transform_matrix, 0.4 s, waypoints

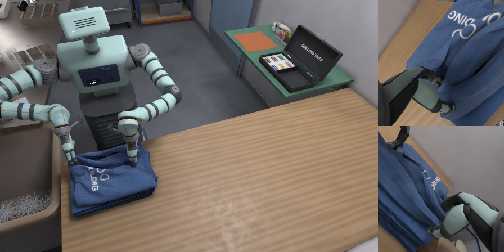R 496 -185 100, 18 0 -98, 98 1 18, 44, tips 13 11 105, 18 67 105, 4 68 105. L 554 60 96, -43 4 -90, -90 8 43, 48, tips 13 -9 104, 18 -70 105, 3 -70 105. Base. Camera 1201 66 985, -61 25 -75, 35 94 3
right matrix: -0.005 0.984 0.176 0.496 1.000 0.005 -0.001 -0.185 -0.002 0.176 -0.984 0.100; gripper: 0.044; thumb: 0.013 0.011 0.105; index: 0.018 0.067 0.105; middle: 0.004 0.068 0.105
left matrix: -0.086 -0.898 -0.433 0.554 -0.996 0.077 0.038 0.060 -0.001 0.434 -0.901 0.096; gripper: 0.048; thumb: 0.013 -0.009 0.104; index: 0.018 -0.070 0.105; middle: 0.003 -0.070 0.105
base: 0.000 0.000 0.000

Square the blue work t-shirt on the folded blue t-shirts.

right matrix: -0.005 0.984 0.176 0.496 1.000 0.005 -0.001 -0.185 -0.001 0.176 -0.984 0.100; gripper: 0.031; thumb: 0.013 0.018 0.105; index: 0.018 0.059 0.105; middle: 0.004 0.060 0.105
left matrix: -0.085 -0.891 -0.446 0.547 -0.996 0.078 0.036 0.060 0.003 0.448 -0.894 0.093; gripper: 0.035; thumb: 0.013 -0.015 0.104; index: 0.018 -0.062 0.105; middle: 0.003 -0.062 0.105
